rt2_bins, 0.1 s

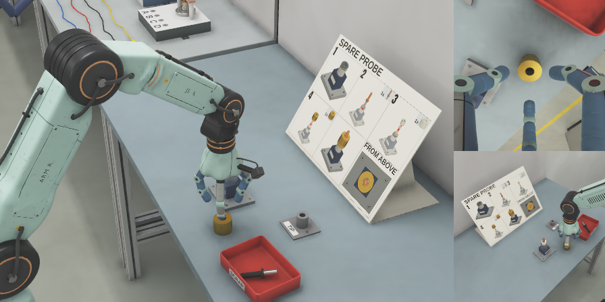R 406 223 79, 0 1 -100, -96 -28 0, 61, tips 0 -38 146, 33 19 146, -33 19 146. Camera 201 -1008 1066, 14 81 -56, 98 -19 -2

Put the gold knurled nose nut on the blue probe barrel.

0 128 128 127 128 128 128 146 128 128 128 128 128 128 128 128 128
